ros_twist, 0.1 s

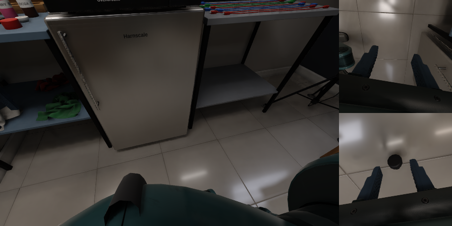R 147 -415 53, 19 -5 -98, -2 100 -5, 50. L 456 352 680, 0 -1 -100, 99 -15 0, 60. Base. Head -13 46. Camera 108 -18 950, 68 -16 -72, -23 -97 0

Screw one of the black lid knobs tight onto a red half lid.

right_twist: {linear: {x: 0.004, y: -0.001, z: -0.040}, angular: {x: 0.00, y: 0.00, z: 0.00}}
right_gripper: {position: 0.050}
left_twist: {linear: {x: 0.000, y: 0.000, z: 0.000}, angular: {x: 0.00, y: 0.00, z: 0.00}}
left_gripper: {position: 0.060}
cmd_vel: {linear: {x: 0.000, y: 0.000}, angular: {z: 0.00}}
head: {pan: 0.00, tilt: 0.00}
